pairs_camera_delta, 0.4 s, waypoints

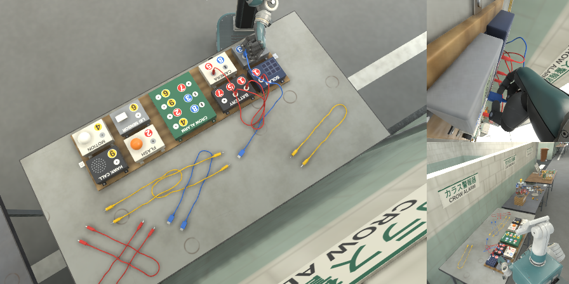R 131 -375 1255, -78 56 27, 51 82 -25, 6, tips 18 32 107, 18 60 108, 6 45 63, -10 43 56, -22 42 50. Base. Camera 1187, 0 -24 -97

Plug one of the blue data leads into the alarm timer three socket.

position x=+0 y=+2 z=+8 rotation rx=+0.0 ry=+0.1 rz=+0.0 grip=-6 thumb thumb_x=+4 thumb_y=+25 thumb_z=-16 index index_x=+6 index_y=-23 index_z=-17 middle middle_x=+0 middle_y=+1 middle_z=+0 ring ring_x=+0 ring_y=+0 ring_z=+0 little little_x=+1 little_y=+0 little_z=+1 | base forward=+0 left=+0 turn_left=+0.0
